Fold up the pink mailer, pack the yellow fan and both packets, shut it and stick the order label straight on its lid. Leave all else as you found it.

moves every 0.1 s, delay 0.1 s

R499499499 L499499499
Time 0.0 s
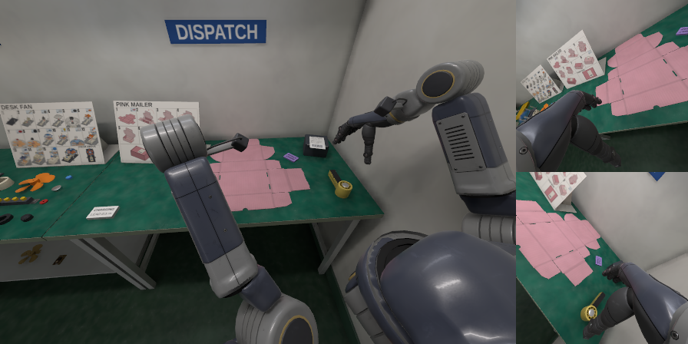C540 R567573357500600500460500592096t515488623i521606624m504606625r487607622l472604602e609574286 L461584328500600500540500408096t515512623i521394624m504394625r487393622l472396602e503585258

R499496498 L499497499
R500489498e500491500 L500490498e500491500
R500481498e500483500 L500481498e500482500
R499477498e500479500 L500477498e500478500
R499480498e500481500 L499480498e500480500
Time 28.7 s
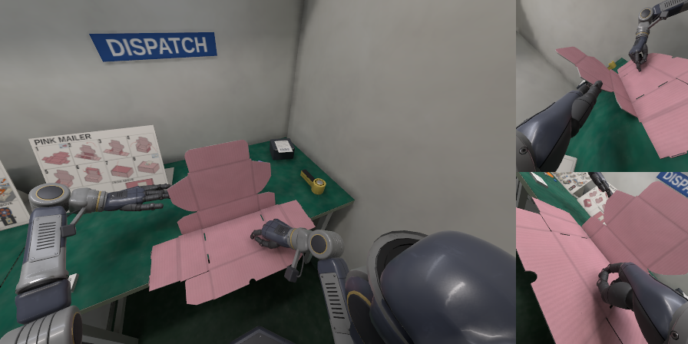C540 R505645320475595517423470556000t533578594i528592625m505540564r490538559l478537554e546631226 L406623336533593517418537456028t555396574i526357597m504350606r483355597l460379588e399610255

R513502475507492510500i501516496 L493508456502491499500l500498497e507532460
R514505475506492511500i501517495 L514510449502489499500m500501500
R513505475506492511500 L523510448501489498500m500497496
R510504481505494508500i500504499 L519508460500491498500m500496495
R505502491 L510504481
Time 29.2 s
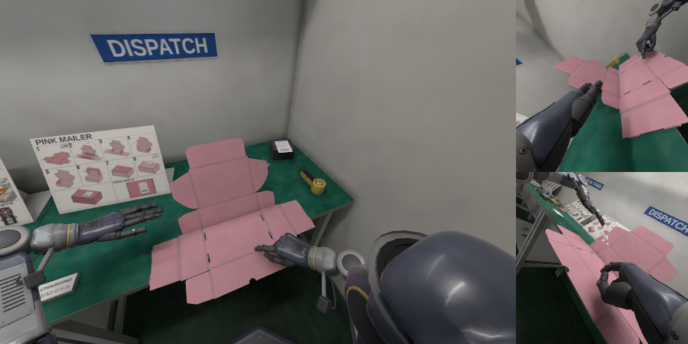C540 R511646307455586523424449540000t533578594i529609621m505540564r490538559l478537554e545623213 L406628313531591526428541443027t555396574i526357597m504351608r483355597l461379588e410629234

R501501498500499501500
L500501500
R501500500500500500500 Lm500501500
R501500499 Lm500497496
hold
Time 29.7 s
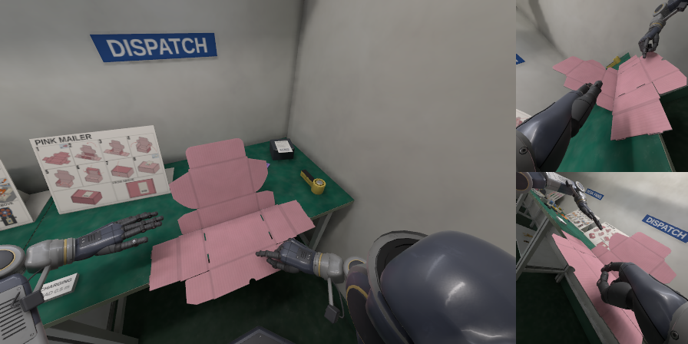C540 R511646306453585524424447538000t533578594i529610621m505540564r490538559l478537554e545623213 L407629310532591526429541442027t555396574i526357597m504352608r483355597l461379588e411629233

B496499500
B485496498
B471492496
B458488494
B449486493
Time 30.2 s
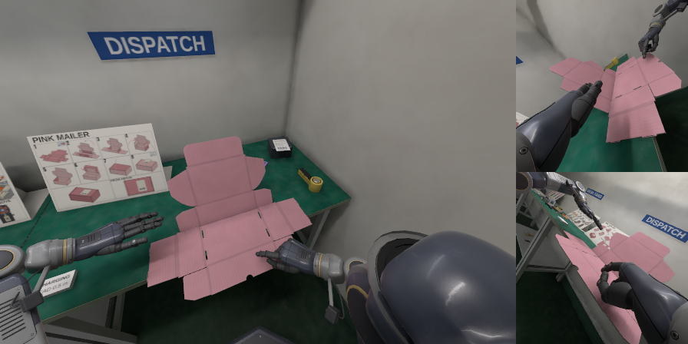C541 R512646305453585523424448538000t533578594i529610621m505540564r490538559l478537554e548622208 L408629309532591525430541442028t555396574i526357597m504350606r483355597l461379588e414629229

B447486493
B451487494
B460489495
B472493496
B488497498
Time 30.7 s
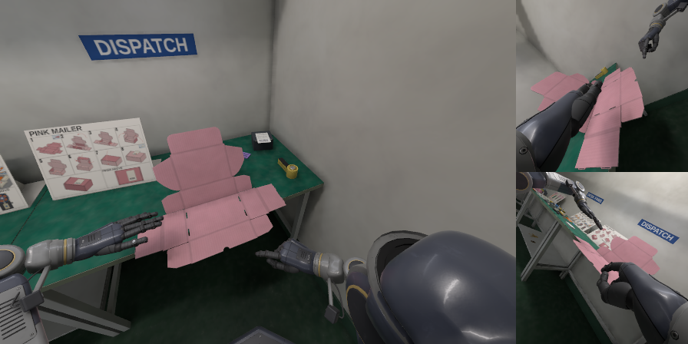C540 R511646307452585524424447538000t533578594i529610621m505540564r490538559l478537554e544623213 L407628311531591526429541442028t555396574i526357597m504350606r483355597l461379588e411630233

hold
hold
hold
hold
hold
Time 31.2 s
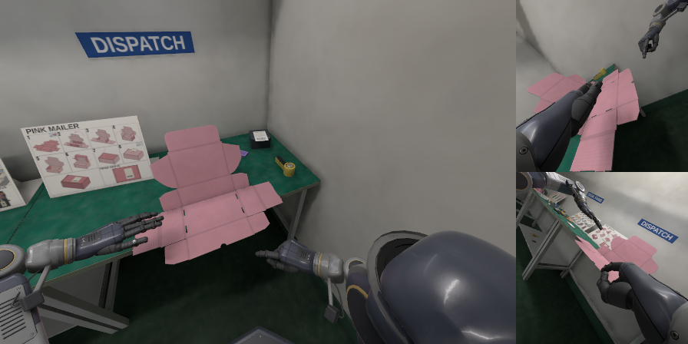C540 R511646306453585523424447538000t533578594i529610621m505540564r490538559l478537554e545623212 L408629310532591525429541442028t555396574i526357597m504350606r483355597l461379588e411629232

hold
hold
hold
hold
Ll500501500
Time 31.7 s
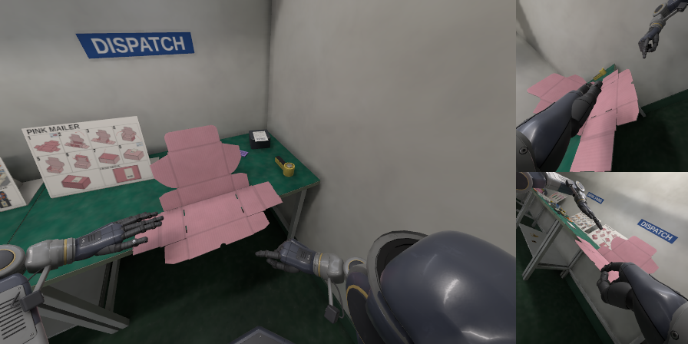C540 R511646306453585523424447538000t533578594i529610621m505540564r490538559l478537554e545623213 L407629310532591525429541442028t555396574i526357597m504350606r483355597l461379588e411629233

Lt501501502i501503504m500504503r500501501
Lt499508509i502513512m500545521r501520516l500504503
Lt493515515i503520517m501594503r504575520l504537515
Lt484520516i502522516m501601457r507603484l514574496
Lt480516511i501516510m501563437r506582447l517575463
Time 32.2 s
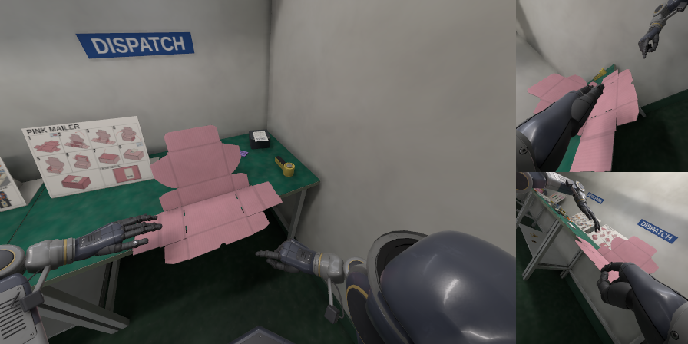C540 R511646306453585523424447538000t533578594i529610621m505540564r490538559l478537554e545623213 L407629310532591526429541442000t551407587i529372611m505422624r485404620l464402604e411629233

Lt485510504m500518457r504536446l507543450
Li500508504l505509466
Lt497503501i500507503m500499495r500500493l503498488
R499500500 L502499502t500503501r500499495
R490501504500499500500 L509500517498500503500m500499496
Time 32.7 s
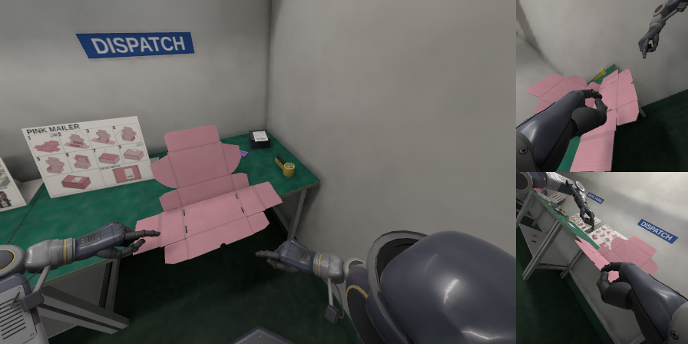C540 R511646306453585523424447538000t533578594i529610621m505540564r490538559l478537554e545623213 L407628310532591526429541442000t533420594i529389621m505460566r490464562l478463556e411629233

R480503510500498499500 L517502536495501507500t500502501
R474504513499497499500 L521502546493501509500
R473504513499497499500 L523502547493501509500
R475504512500497499500 L523501546494500508500
R476505511500497499500 L523501546494500508500
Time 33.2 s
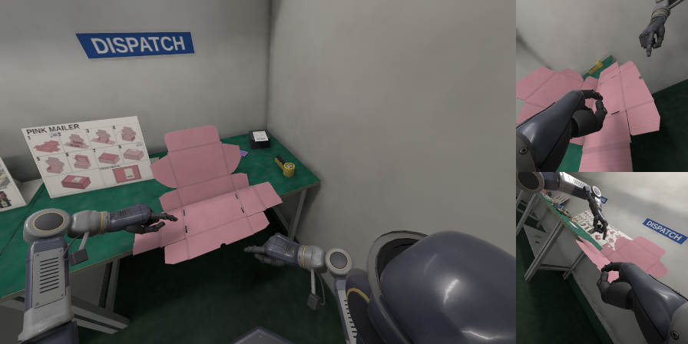C540 R499648312453586520421449535000t533578594i529610621m505540564r490538559l478537554e548628221 L417630330520597515424525440000t533422595i529390621m505460564r490463559l478462555e407621248

R480511508501498500500 L523502546494501509500
R487518505501499502500 L522504544495501509500
R492524502502500504500 L521514536496500507500
R495527501502500505500 L519526526498500504500
R495524503502500504500 L515533515
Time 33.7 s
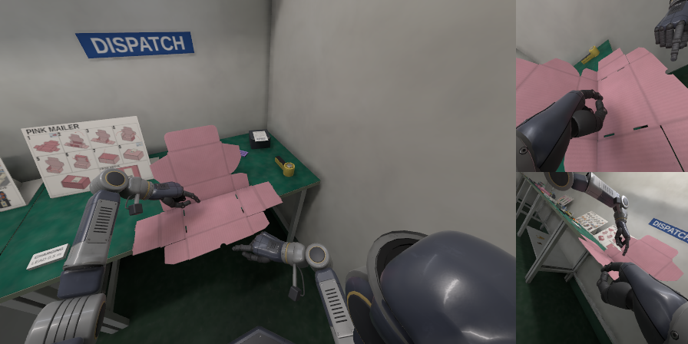C540 R490658315450584520422446532000t533578594i529610621m505540564r490538559l478537554e548630224 L428635352506600504421507439000t533422595i529390621m505460564r490463559l478462555e410610266

R491517508502500503500 L510534507
R486509515 L506529502
R484500519 L502522500
R489485513500503500500 L500514498i499501501
R495471504500506500500 L501513498i499502501
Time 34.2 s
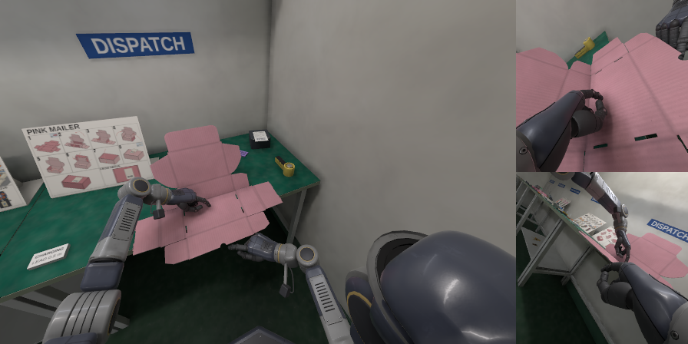C540 R484663323447582522424443531000t533578594i529610621m505540564r490538559l478537554e547633232 L431648357507600506421510439000t533422595i529387619m505460564r490463559l478462555e413613266

R496465500500511500500 Li500502501
R494464501500515500500 Li500503502
R491465507499516499500
R489468514498514498500i500505498
R488473523496509495500 Li499507503
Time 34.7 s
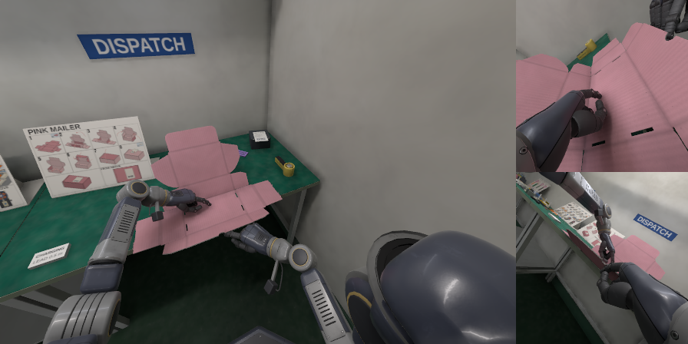C540 R481646325455583532432444548000t533578594i529605623m505540564r490538559l478537554e548632229 L431648357509599508421512439000t533422595i529384619m505460564r490463559l478462555e413613266

R488479529493504491500i500506498 Li500508504
R489487533492502489500 Li500509504
R489495534491501490500 Li500510504
R489506532492501491500i498509497 Li500509504
R491514528495501493500i498509497 Li500509504
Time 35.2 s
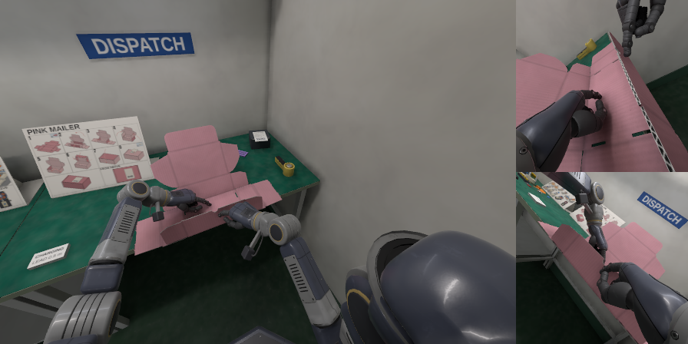C540 R474639340471593523428463558000t533578594i530606623m505540564r490538559l478537554e542639259 L432648357509599507422512439000t533422595i528386620m505460564r490463559l478462555e413613266

R495512517497501496500i497509496 Li501510504
R499507507i498508496
Ri497509496
Ri496509496 Li502510503
Ri495508497 Li502510503
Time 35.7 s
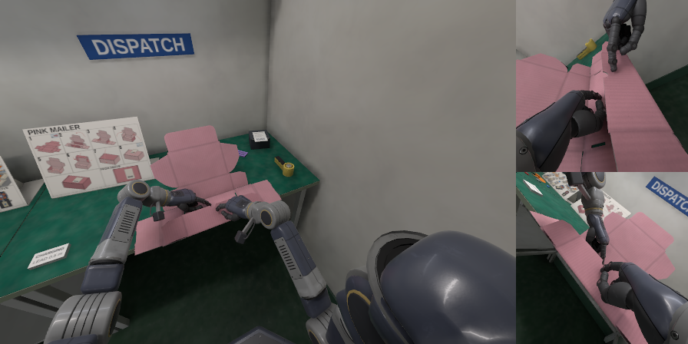C540 R472641345474594521426466559000t533578594i531608621m505540564r490538559l478537554e540639264 L431648357509599508422512439000t533422595i528387621m505460564r490463559l478462555e413613266

hold
Ri495507498 Li502513504
Ri494508498 Li502514504
Ri494508497 Li502515504
Ri494510496 Li502515504
Ri494510496 Li502515504
hold
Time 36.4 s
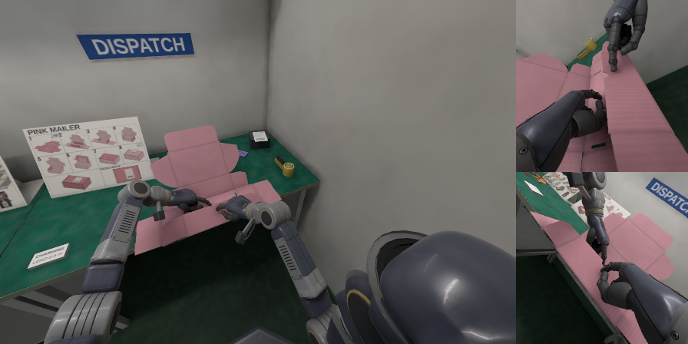C540 R472641345473594521426466558000t533578594i530609621m505540564r490538559l478537554e540639263 L432648358509599508422512439000t533422595i528388620m505460564r490463559l478462555e413613266

Ri494509496 Li502515504
Ri494507497
Ri494506497
Li502516505
Ri495504498
hold
Ri495504499 Li502517505
hold
Ri495502500
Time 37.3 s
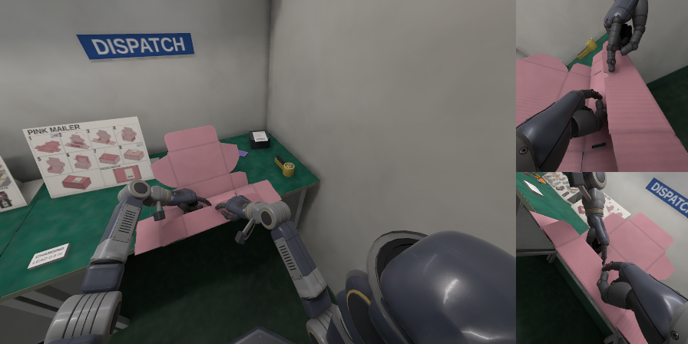C540 R472641345473594521426466558000t533578594i529613620m505540564r490538559l478537554e540639263 L432648358509599508422512438000t533422595i529388620m505460564r490463559l478462555e413613266

Li502518506
Ri495502499
R501505502i496502499 Li501519506
R505498493500502500500
R510491480502501503500i496501499 Li501518505
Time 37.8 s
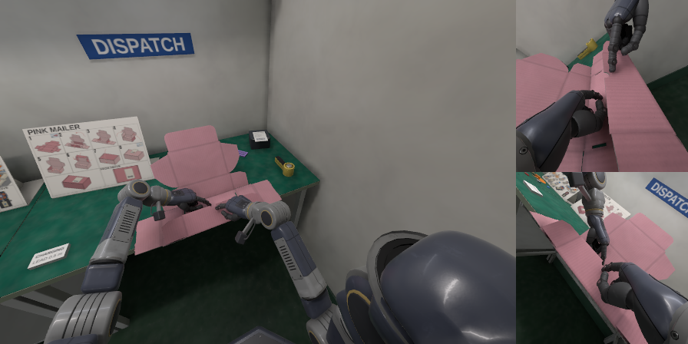C540 R473640344473594522427465558000t533578594i527614620m505540564r490538559l478537554e541639261 L432648357509599508422512438000t533422595i530389621m505460564r490463559l478462555e413613266

R514494469505501507500
R516500465507500509500i498498500
R518497474504498506500 Li499518505
R519490487500495500500i502498501
R520481499496492494500i504497501
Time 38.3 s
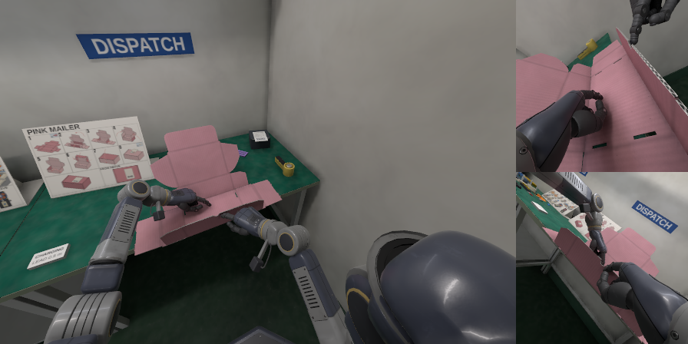C540 R481636331463588528429453553000t533578594i524613620m505540564r490538559l478537554e545636240 L432648357509599508422512439000t533422595i530389621m505460564r490463559l478462555e413613266

R520475506494490490500i504497501
R520473511492489488500i503498501 Li499518504
R519474515492490488500
R515479528493493490500
R511486541495496492500
